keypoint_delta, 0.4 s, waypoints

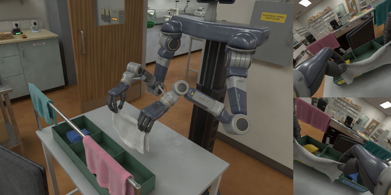R -127 557 921, -5 94 -33, -70 -27 -66, 3, tips 16 36 124, 21 53 126, 4 54 125, -12 52 121, -27 49 108. L 1 557 787, -34 94 -3, 70 28 66, 2, tips 15 -38 124, 21 -54 126, 4 -55 125, -12 -47 121, -27 -50 109. Base. Camera 794, 2 46 89, 100 -4 0

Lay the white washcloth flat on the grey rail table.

R512578499496498498503500504t501517494i499489496m501495498r500501500l500500500 L512578499497498497504501503t502486495i499511496m500503498r500500500l500499500 B500500500
